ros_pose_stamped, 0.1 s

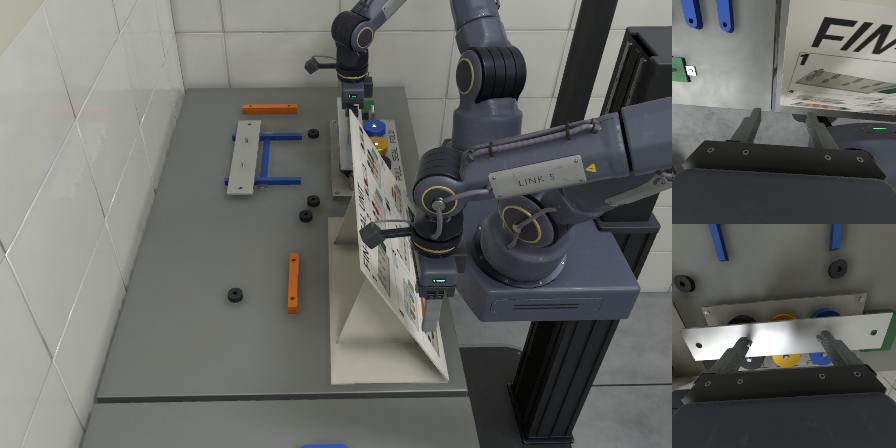R 331 -301 956, 0 0 -100, 0 -100 0, 105. L 252 327 1043, 0 0 -100, 0 -100 0, 65. Base. Camera 405 976 1759, -2 -76 -65, -100 3 0
right_pose: {position: {x: 0.3311, y: -0.3012, z: 0.9561}, orientation: {x: 1.000, y: 0.001, z: -0.001, w: 0.000}}
right_gripper: {position: 0.1054}
left_pose: {position: {x: 0.2519, y: 0.3267, z: 1.0435}, orientation: {x: 1.000, y: 0.001, z: -0.001, w: 0.001}}
left_gripper: {position: 0.0645}
base: {forward: 0.0000, left: 0.0000, turn_left: 0.000}

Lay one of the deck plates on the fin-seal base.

right_pose: {position: {x: 0.3309, y: -0.3013, z: 0.9536}, orientation: {x: 1.000, y: 0.001, z: -0.001, w: 0.000}}
right_gripper: {position: 0.0957}
base: {forward: -0.0001, left: -0.0001, turn_left: 0.000}
